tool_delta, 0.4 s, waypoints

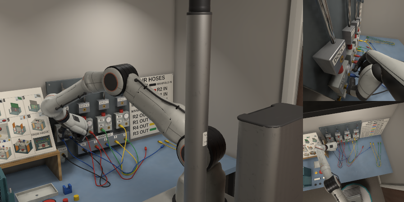R -405 557 1442, -35 85 39, 85 11 52, 11, tips 24 44 154, 25 90 157, 9 62 103, -14 58 89, -30 55 81. Base. Camera 689, 0 25 97, 100 1 0

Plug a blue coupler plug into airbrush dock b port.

R486510476500500500499t500501500i500500500m500500503r500500504l500500503 B500500500
